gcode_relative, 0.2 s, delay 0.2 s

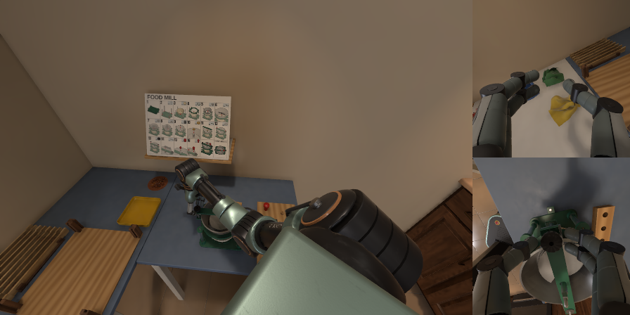R 554 -299 203, -1 0 -100, 44 -90 -1, 37, tips 0 -28 145, 12 26 146, -12 27 147. L 507 367 364, 84 43 -34, 29 -87 -39, 32, tips 0 25 145, 12 -24 147, -12 -24 147. Base. Head -48 40. Camera 110 -64 896, 51 -57 -64, -75 -66 0

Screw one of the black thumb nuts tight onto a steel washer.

T1 G91 G1 X0.2 Y-0.8 Z-0.2 A0.0 B0.0 C23.9 S37.2
T2 G91 G1 X0.0 Y0.0 Z0.0 A0.0 B0.0 C0.0 S32.8
